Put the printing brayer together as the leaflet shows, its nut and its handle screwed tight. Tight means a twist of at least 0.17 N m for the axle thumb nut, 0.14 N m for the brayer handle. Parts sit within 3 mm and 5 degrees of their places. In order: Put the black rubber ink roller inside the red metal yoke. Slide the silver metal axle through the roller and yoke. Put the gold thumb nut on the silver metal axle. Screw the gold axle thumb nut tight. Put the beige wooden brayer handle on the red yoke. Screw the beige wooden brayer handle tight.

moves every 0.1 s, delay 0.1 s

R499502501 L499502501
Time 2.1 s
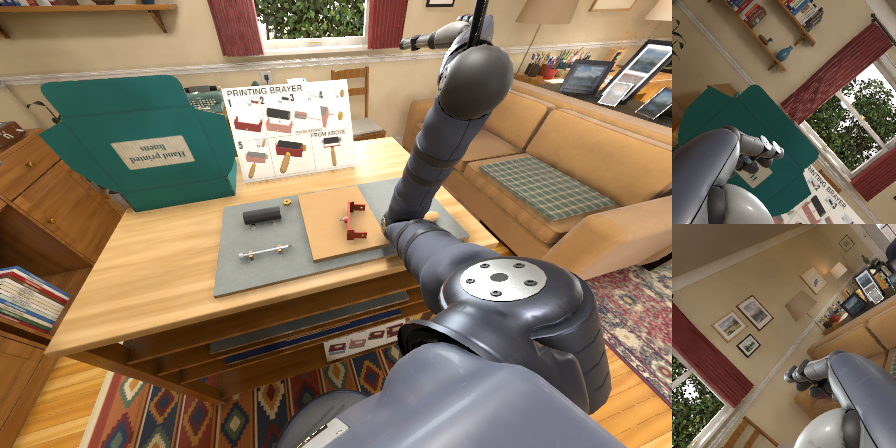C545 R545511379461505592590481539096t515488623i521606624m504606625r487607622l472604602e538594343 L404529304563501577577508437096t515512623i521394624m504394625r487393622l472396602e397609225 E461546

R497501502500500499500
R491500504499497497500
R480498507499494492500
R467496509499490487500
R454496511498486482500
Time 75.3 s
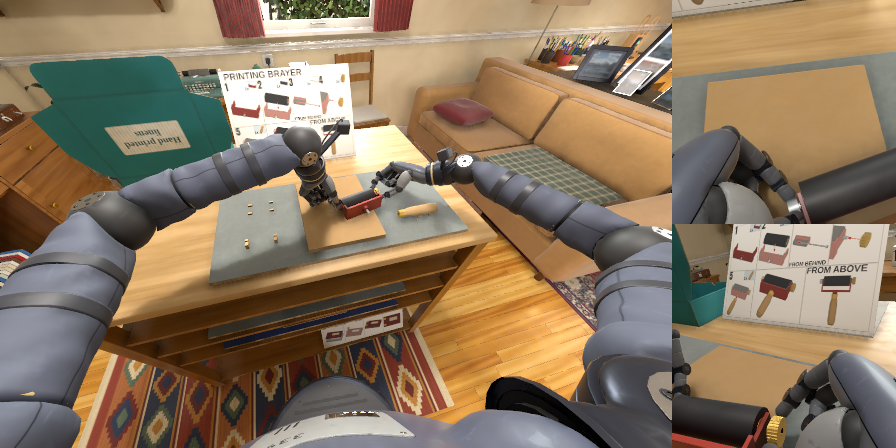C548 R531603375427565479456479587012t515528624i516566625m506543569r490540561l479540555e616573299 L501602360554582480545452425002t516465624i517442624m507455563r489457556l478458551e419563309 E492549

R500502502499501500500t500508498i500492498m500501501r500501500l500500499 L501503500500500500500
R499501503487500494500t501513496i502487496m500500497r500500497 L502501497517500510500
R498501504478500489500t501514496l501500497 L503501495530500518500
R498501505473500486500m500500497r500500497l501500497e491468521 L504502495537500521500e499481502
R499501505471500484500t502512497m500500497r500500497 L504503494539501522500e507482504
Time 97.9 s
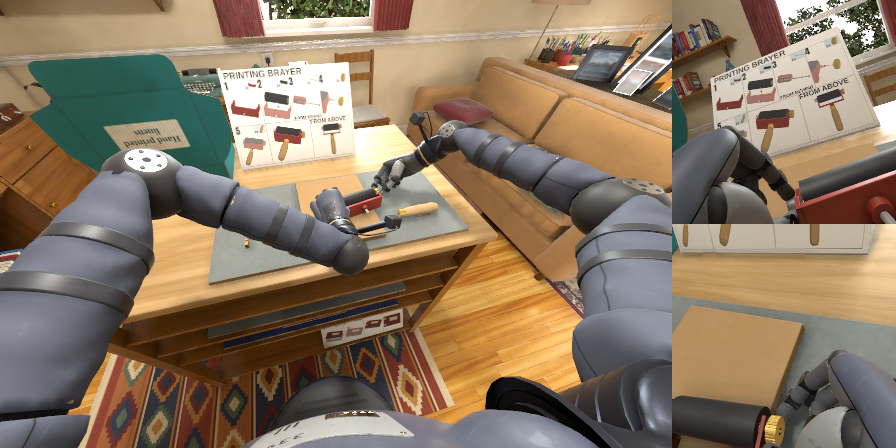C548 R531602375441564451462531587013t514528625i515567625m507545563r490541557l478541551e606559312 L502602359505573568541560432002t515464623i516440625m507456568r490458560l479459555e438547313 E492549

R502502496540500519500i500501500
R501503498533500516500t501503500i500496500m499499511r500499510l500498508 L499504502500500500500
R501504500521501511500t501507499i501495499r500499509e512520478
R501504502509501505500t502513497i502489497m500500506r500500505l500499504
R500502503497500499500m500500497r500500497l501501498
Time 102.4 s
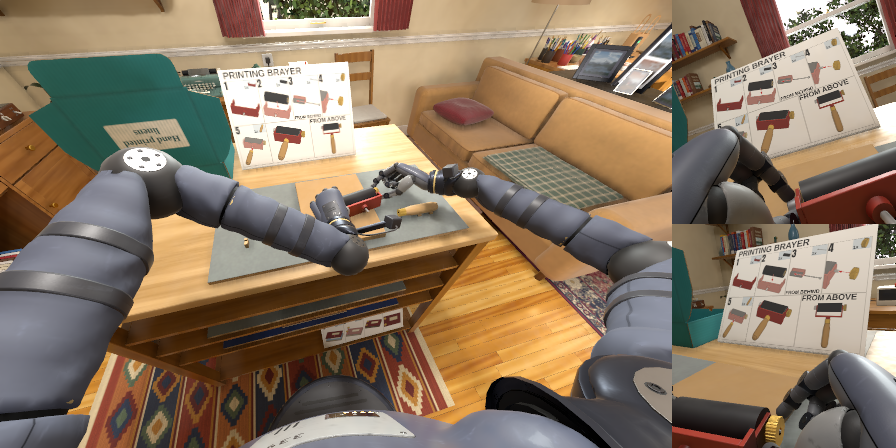C548 R531602374422562490463467587011t515529625i515567625m506543574r490540566l479539559e619573294 L502601359505573568541561432001t515464624i516441625m507455565r490458558l478459552e438547313 E492549

R497501505478500490500t501509497i501492498
R497501506468500486500m500500497r500500497l501500497
R498502507462500482500t502510497i501491498m500500497r500500497e478465531
R498504508457500479500t503512497i502489497m500500497l501501498e464469538
R498504507457500479500t503515496i502486496m500500497r500500497l500501498e455475538
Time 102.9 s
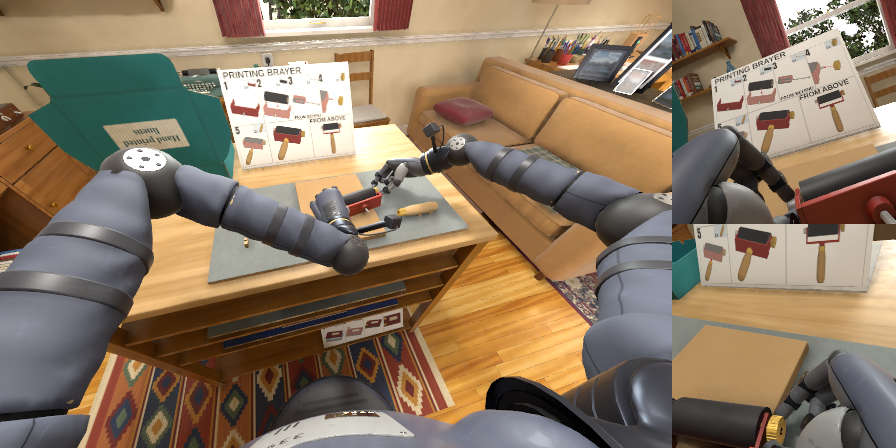C548 R531601375438565455461524589009t514531624i515565625m506543569r490540561l479539556e612561306 L502601359505573568541561432001t515464624i516441625m507455565r490458558l478459552e438547313 E492549

R498504505473500486500m500500497l500500498
R499502503490499494500t502515495i502485495m500500497r500501497l500500498
Rm500500497l500501498
Rt502512497i501489497m500500497r500501498
R500503502500500500500t501507499i500494499m500501498r500501498l500501499
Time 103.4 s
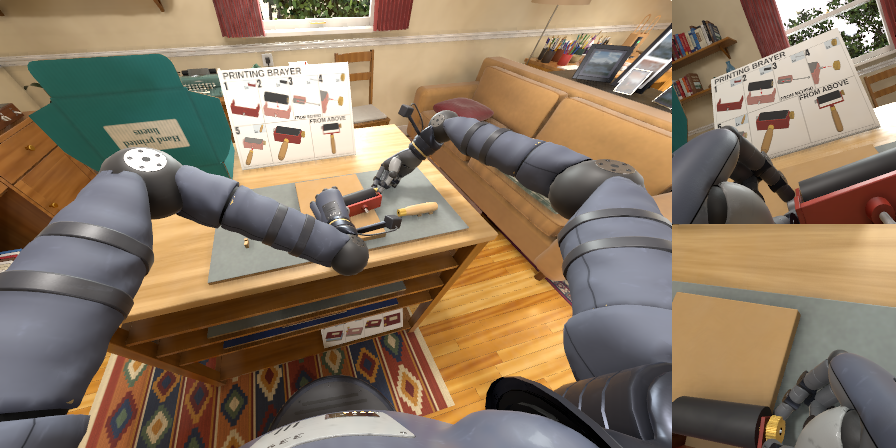C548 R531602375448556435468558575008t515531624i516565625m506543565r490541558l479540552e597555318 L502601359505573568541561432001t515464624i516441625m507455565r490458558l478459552e438547313 E492549

Rt501505499i500495499r500501499l500501499
R500502502i500495499
R500502502503500501500t500503499i500497499
R500502501508500504500t500500499i500499500m500499500r500499500l500499501 L499504503
R501502500521500510500t500499500i500501500 L499504503
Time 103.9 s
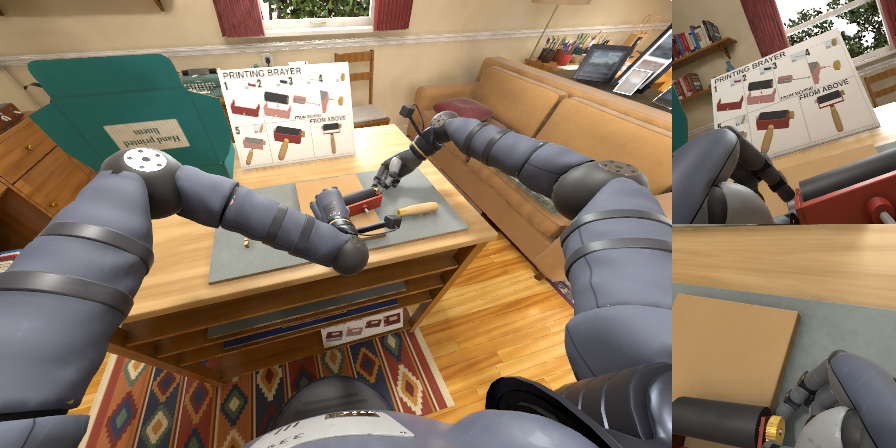C548 R531602375447557437467554577010t515530624i515566625m506544563r490542557l478542551e598555317 L502601359505573568541561432001t515464624i516441625m507455565r490458558l478459552e438547313 E492549

R502502498538500518500t500498500i500503500
R502501496544500521500t500498500
R502500496540500520500e537525457
R501502497534500517500t501501500i500498500m500500508r500500507l501499506
R501503499524501512500i500496500m500500511r500500509l501499507
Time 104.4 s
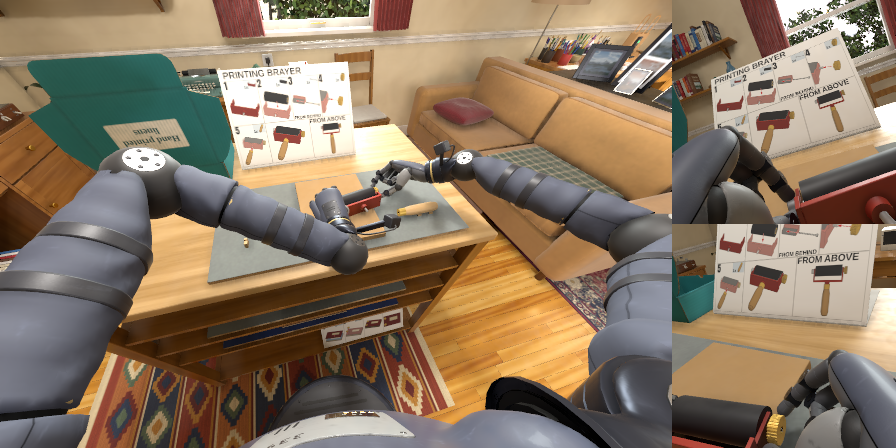C548 R531601375427566479460484590013t515528624i515569625m506543563r490541557l478540552e617565301 L502601359505573568541561432001t515464624i516441625m507455565r490458558l478459552e437547313 E492549

R501503501513501506500t501502500l501499506
R500502503500500501500i500498500e503503494
R499502504490500496500t501506499i501494499m500501500r500500499l500500499e501490502
R498502505478500490500t501512497i502489497m500500497r500500497l500500497
R497502506468500485500t501514496i502487496
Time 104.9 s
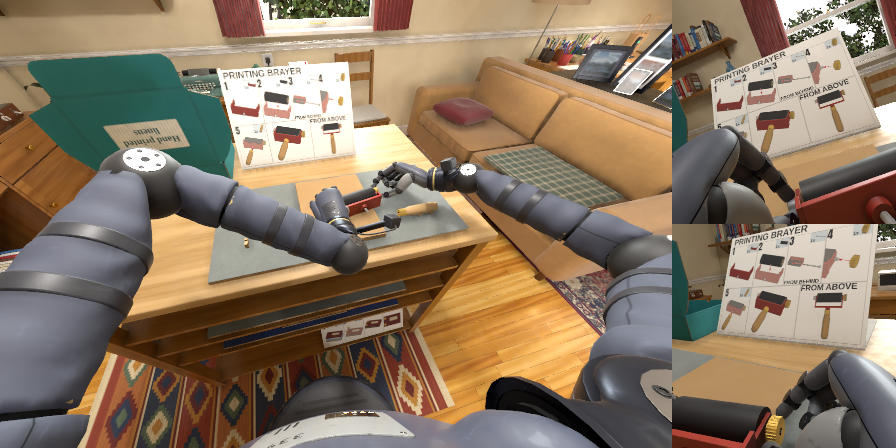C548 R531602375425564484461478589010t515530624i516566625m506544573r490540565l479539559e619572296 L502601359505573568541561432001t515464624i516441625m507455565r490458558l478459552e438547313 E492549

R497502507462501482500t502515495i501486495m500500497r500500497l501501497
R498504507457501479500m500500497r500500497
R498505507456500479500t503516496i502486496m500500497l501501498e454476540
R499504505472500486500t503516495i502486496m500500497r500500497l500500498e468483526
R499502503490499494500m500500497l500500498
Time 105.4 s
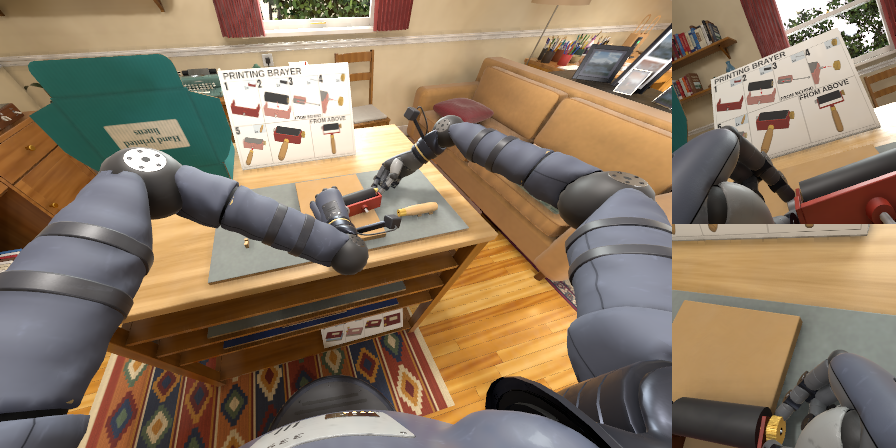C548 R530602375446557437467554577008t514531624i516564625m506543568r490540560l479540554e602558315 L502601359505573568541561432001t515464624i516441625m507455565r490458558l478459552e438547313 E492549

Rt502513496i501489497m500500497r500501497l500500498
Ri501488496m500500497l500501498
R500503502t502508498i501493498
Rt501504499i500496499m500501498r499501499
Rm500501500
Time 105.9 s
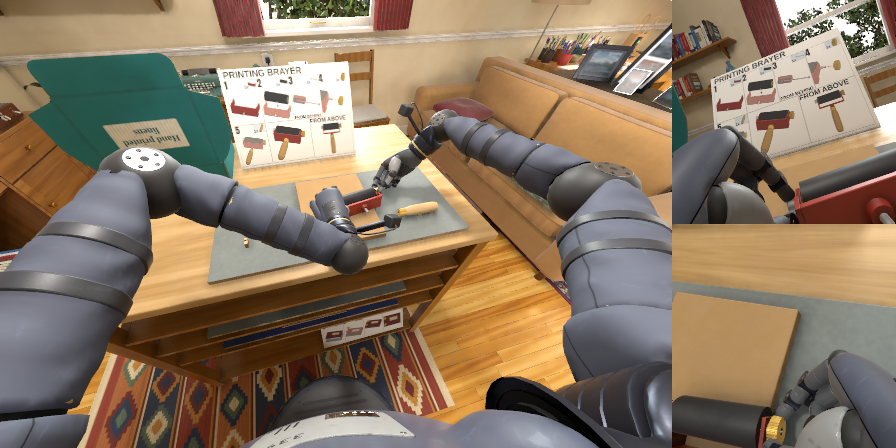C548 R531601375448556435468558575008t515531624i516565625m506544564r491541557l479541552e598556318 L502601359505573568541561432001t515464624i516441625m507455565r490458558l478459552e438547313 E492549

R500503502501500501500
R500502502505501502500t500502500i500498500m500500501r501500500
R501502501512501505500t500499500i500501500m500499500
R501502499528501513500t500499500i500502500
R502503496543500520500t500499500i500502500
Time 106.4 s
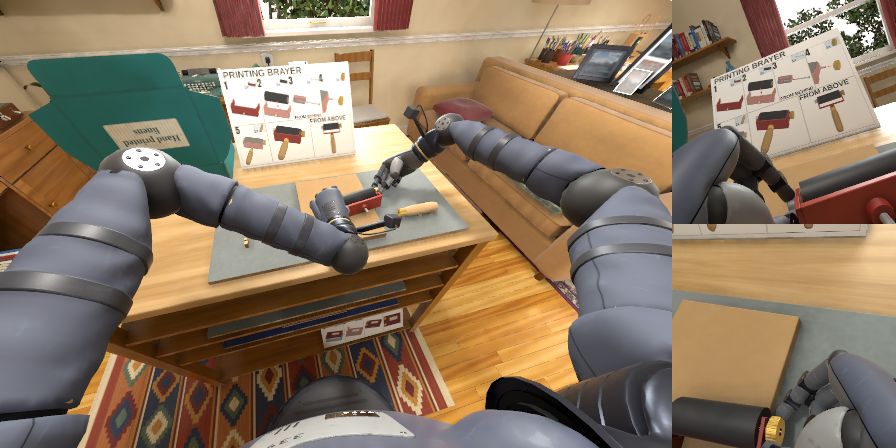C548 R531601375444561444465544583011t515529624i515566625m506544564r491542557l479541551e602557315 L502601359505573568541561432001t515464624i516441625m507455565r490458558l478459552e438547313 E492549

R502501495544500521500
R501500496538500518500i501500500e531525459
R501502499531500515500t500502500i500499500m500500510r499498509l500498508e519525468
R501503500519501510500t501508498i501493498m500500509r499499508l500498507
R500503502507501504500t501514496i501487497m500501504r499500503l500500503
